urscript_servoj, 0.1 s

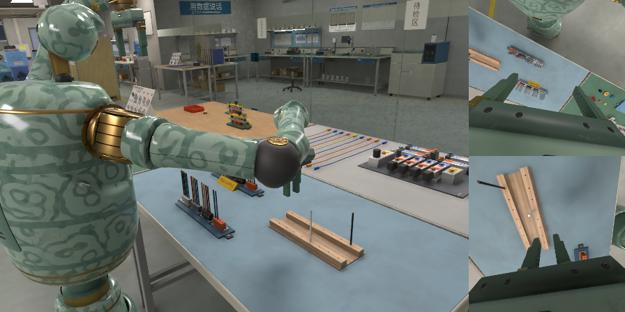R joints 75 68 -67 102 -136 115 97, 459 -392 981, 0 0 -100, -97 23 0, 26. L joints 152 25 -93 89 -93 141 -162, 333 103 1369, 0 0 -100, 0 100 0, 110. Torso joints 340. Base. Camera -286 -863 1405, 70 63 -34, 66 -75 -6
servoj([1.3008, 1.1785, -1.1744, 1.7741, -2.3749, 2.0054, 1.7011]) # right
rq_move(196) # right
servoj([2.6486, 0.4443, -1.6195, 1.5588, -1.6267, 2.4523, -2.8340]) # left
rq_move(0) # left
set_torso([0.340])
set_base([0.000, 0.000, 0.0000])

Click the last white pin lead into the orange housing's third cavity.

servoj([1.2959, 1.1923, -1.1795, 1.6334, -2.3624, 1.9584, 1.5760]) # right
